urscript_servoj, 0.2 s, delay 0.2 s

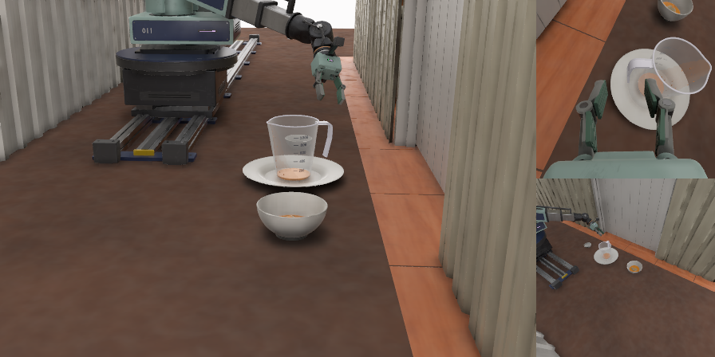R joints -55 75 93 85 -52 -48 -123, 580 530 202, 79 10 -61, 31 -92 25, 50. Torso joints 15. Base. Camera 2295 441 554, -94 -5 -33, -5 100 0
servoj([-0.9650, 1.3107, 0.093, 0.085, -0.9159, -0.8346, -2.1467])
rq_move(123)
set_torso([0.015])
set_base([0.000, 0.000, 0.0000])

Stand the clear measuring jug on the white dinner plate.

halt
